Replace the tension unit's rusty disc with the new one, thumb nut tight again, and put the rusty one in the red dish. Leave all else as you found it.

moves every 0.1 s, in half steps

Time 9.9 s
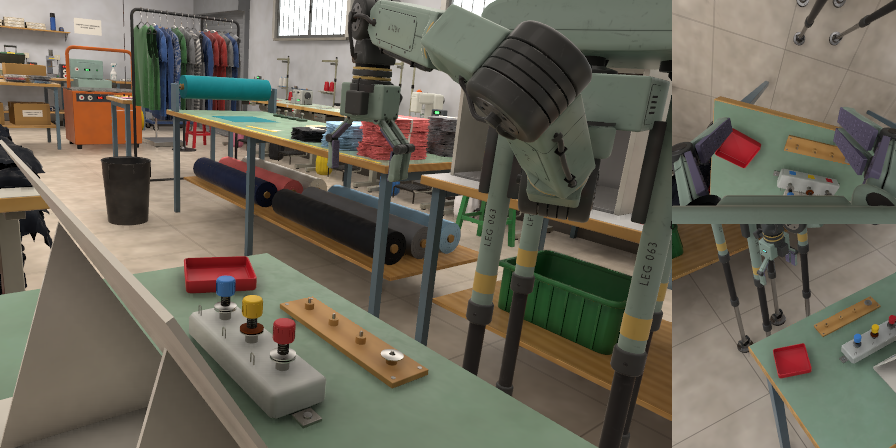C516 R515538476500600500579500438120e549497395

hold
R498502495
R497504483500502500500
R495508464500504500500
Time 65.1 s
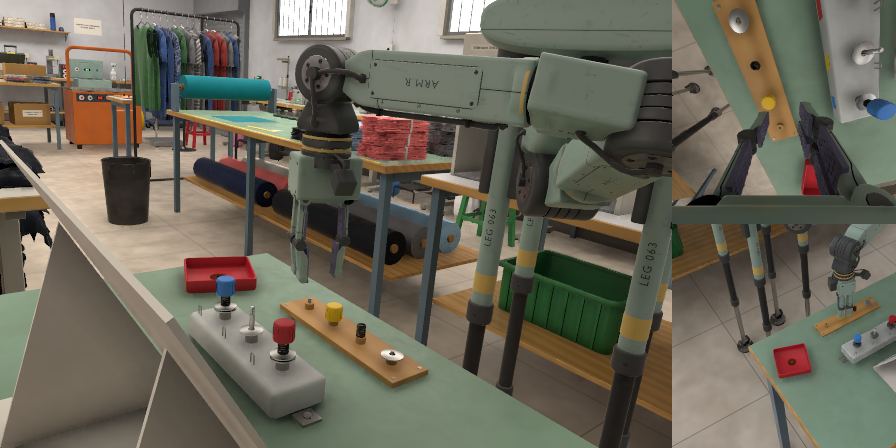C516 R500560420499600500405499468038e579503381

R583506422e607518484
R584514420e606524490
R579526425e599530496
R569538433e589534499
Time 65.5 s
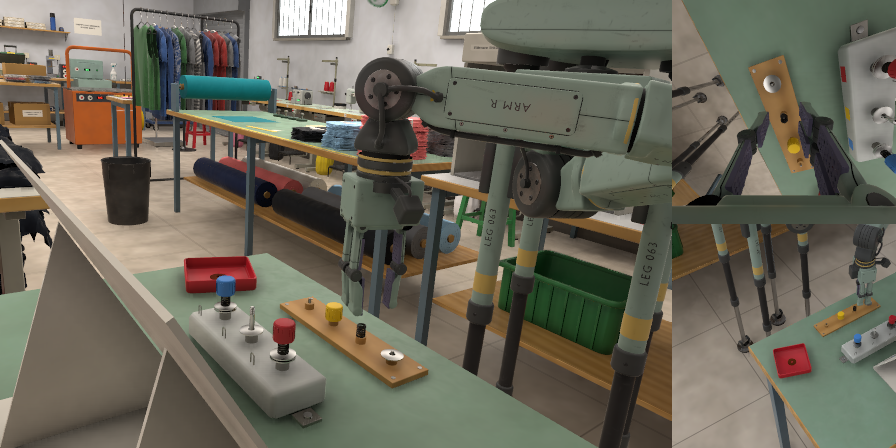C516 R517564404500600500405500468038e602508379

R549546452
R529552471
R512544488
R504534497
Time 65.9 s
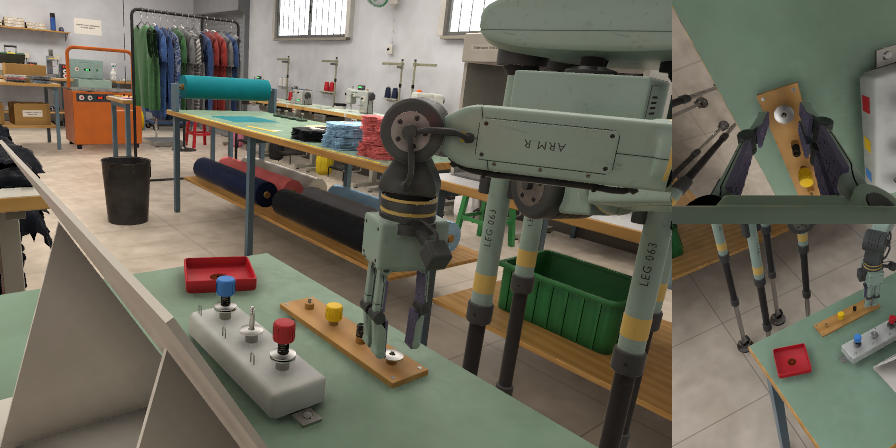C516 R523573399500600500405500468038e611514379

R500522500
R499514502
R500506500
R500502500
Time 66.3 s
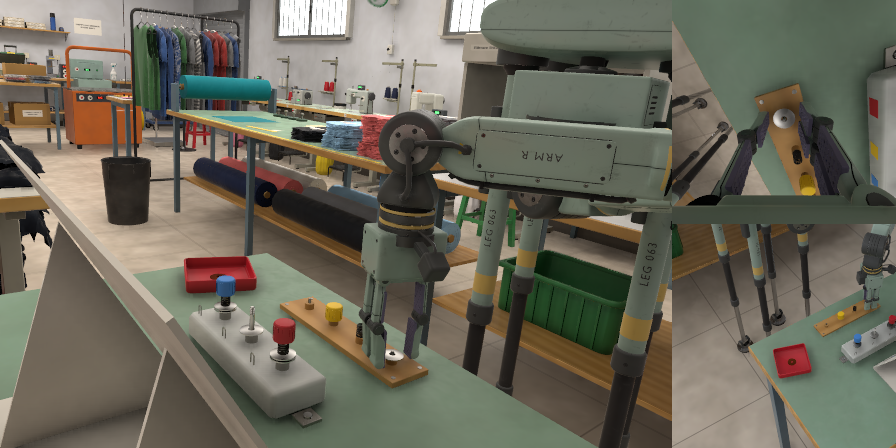C516 R523576399500600500405500468038e611516378

hold
hold
hold
R500500500500500500479
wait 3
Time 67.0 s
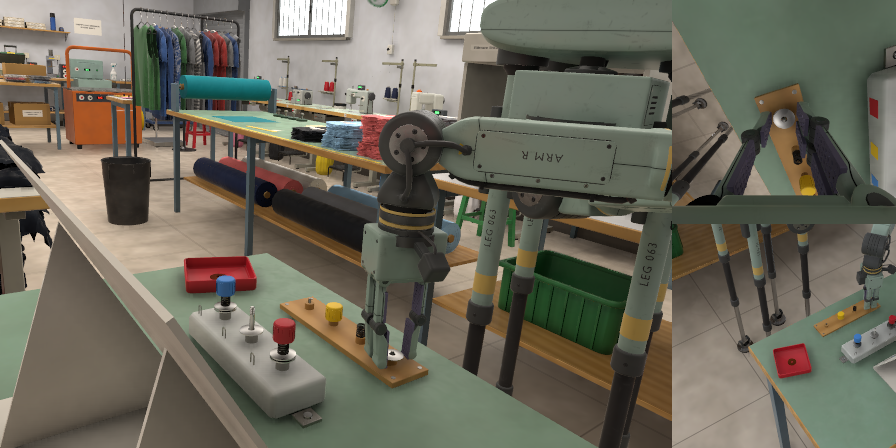C516 R523576399500600500405500468028e611516378

hold
hold
hold
hold
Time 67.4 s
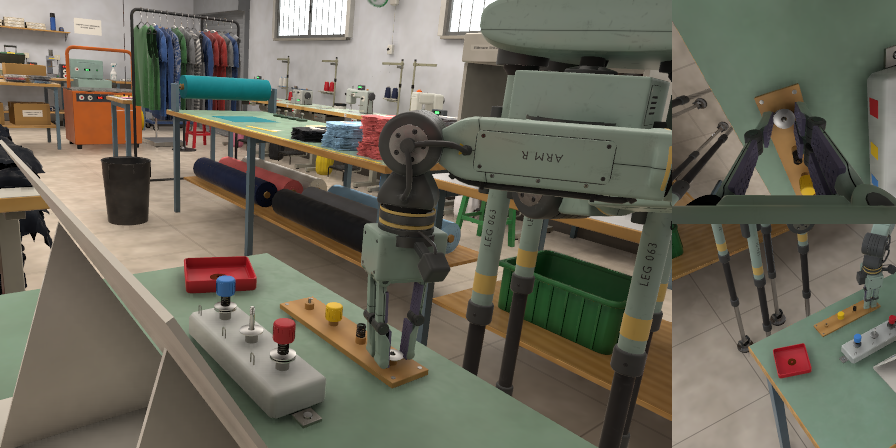C516 R523576399500600500405500468026e611516378

R500496500
R500490500
R500484500
R500478500
